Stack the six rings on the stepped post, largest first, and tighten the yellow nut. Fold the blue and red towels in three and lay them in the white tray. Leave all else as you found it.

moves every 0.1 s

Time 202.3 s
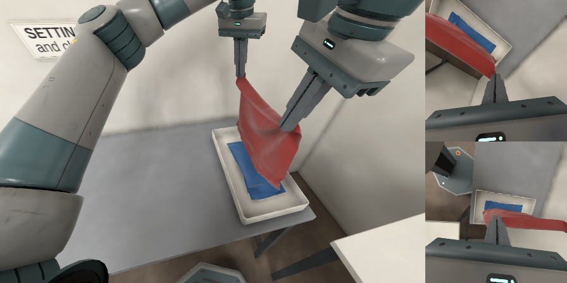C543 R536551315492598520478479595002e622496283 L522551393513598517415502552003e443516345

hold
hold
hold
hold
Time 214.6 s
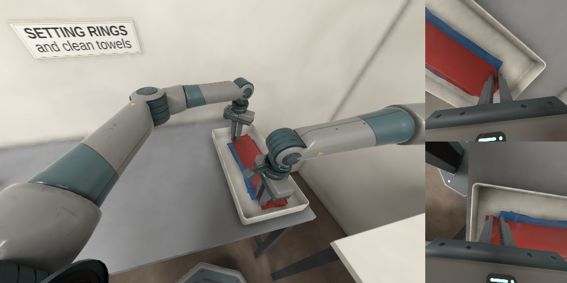C543 R539630312500600500478500598017e620542307 L525630391500600500415500553014e449559351

R501500490 L491499504
R501500490500500500515 L491499504500500500514
R501499492
R501497495 L496498502
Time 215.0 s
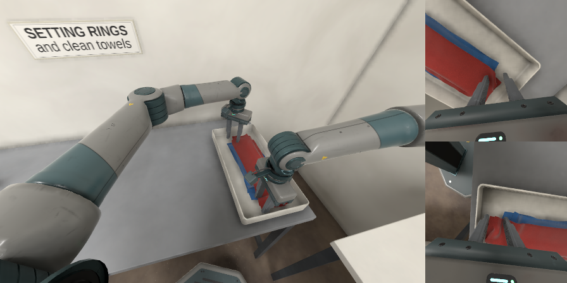C543 R539630309500600500478500598042e621543307 L523630393500600500415500553042e448559352

R500488497 L498488500
R500476499 L499476500
R499459499e503469492 L499459499
R499446499e502460489 L499446498
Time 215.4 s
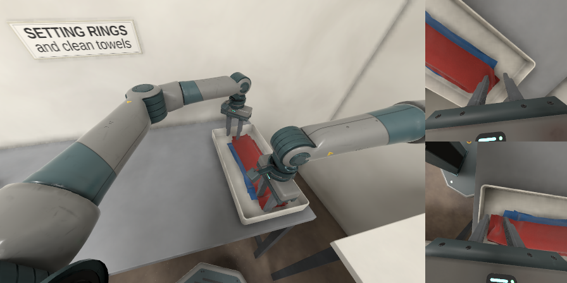C543 R540624308500600500478500598042e622538306 L522624393500600500415500553042e447556351

R499438499e502455486 L499437498
R499437499 L499435498
R499445499 L499444499
R499456499 L499456499
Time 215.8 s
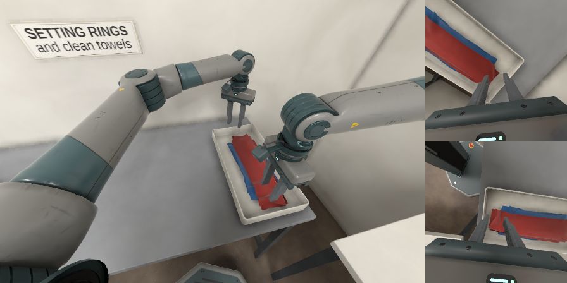C543 R540605309500600500478500598042e623524301 L522605393500600501415500553042e448546351

R499472499 L499473499
hold
hold
hold
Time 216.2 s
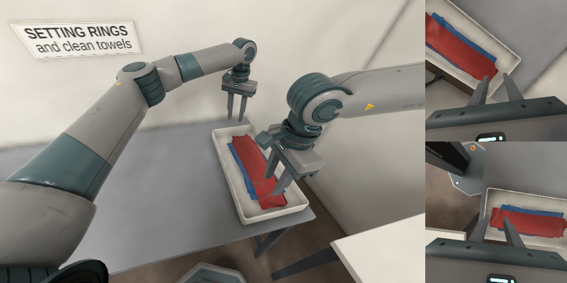C543 R540599309500600500478500598042e623520299 L522599393500600500415500553042e449542351

L499498499
hold
hold
hold
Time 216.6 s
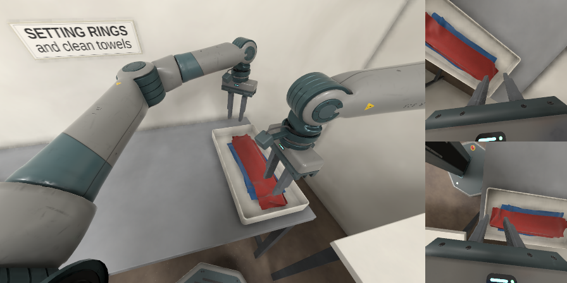C543 R540599309500600500478500598042e623520299 L522598393500600500415500553042e449542351

hold
hold
hold
hold
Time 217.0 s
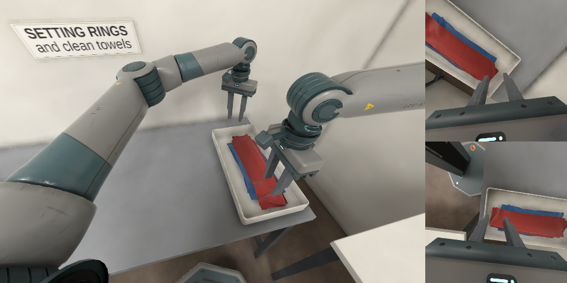C543 R540599309500600500478500598042e623520299 L522598393500600500415500553042e449542351

done
